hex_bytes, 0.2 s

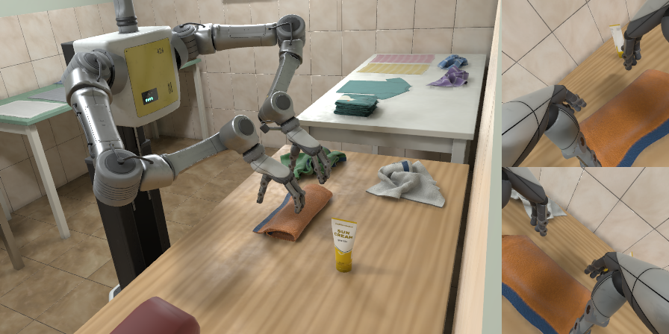R 30 592 1044, -3 100 2, 91 4 -41, 103, tips 9 -8 134, 25 111 135, 6 111 135, -12 111 132. L 122 590 1200, -3 100 2, -81 -4 59, 102, tips 9 8 134, 25 -111 135, 7 -110 136, -12 -111 132. Base. Camera 686, -4 42 91, 100 9 0

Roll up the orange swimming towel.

80486084D7B37F181B01B8008008008008008008008008008008008007E579D8538267E781B044800800800800800800800800800800800800800800800
